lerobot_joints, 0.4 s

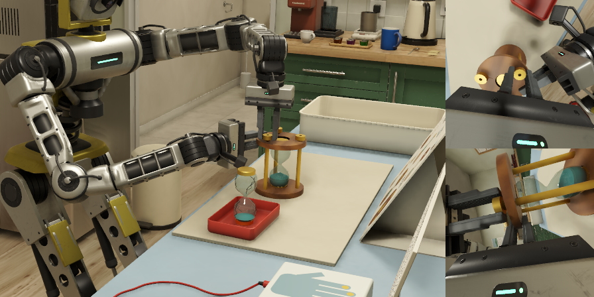R joints 34 8 -41 88 -91 34 35, 502 130 939, 31 95 0, 0 0 -100, 12. L joints 102 18 -98 66 -78 91 -21, 540 96 964, 0 0 -100, -93 -36 0, 23. Torso joints 349. Base. Camera 1401 -1405 1451, -53 80 -29, 83 56 3
{"right_j1.pos": 34.0, "right_j2.pos": 8.1, "right_j3.pos": -41.3, "right_j4.pos": 88.3, "right_j5.pos": -91.5, "right_j6.pos": 33.9, "right_j7.pos": 35.0, "right_grip.pos": 11, "left_j1.pos": 102.3, "left_j2.pos": 18.0, "left_j3.pos": -97.7, "left_j4.pos": 66.4, "left_j5.pos": -77.7, "left_j6.pos": 91.4, "left_j7.pos": -21.2, "left_grip.pos": 21, "t1.pos": 349.2, "forward.pos": 0.0, "left.pos": 0.0, "turn_left.pos": 0.0}

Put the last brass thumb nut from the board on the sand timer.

{"right_j1.pos": 33.9, "right_j2.pos": 8.1, "right_j3.pos": -41.2, "right_j4.pos": 88.3, "right_j5.pos": -91.3, "right_j6.pos": 33.9, "right_j7.pos": 34.8, "right_grip.pos": 0, "left_j1.pos": 100.4, "left_j2.pos": 18.4, "left_j3.pos": -94.3, "left_j4.pos": 66.5, "left_j5.pos": -80.2, "left_j6.pos": 93.1, "left_j7.pos": -74.7, "left_grip.pos": 0, "t1.pos": 349.2, "forward.pos": -0.2, "left.pos": 0.0, "turn_left.pos": 0.0}
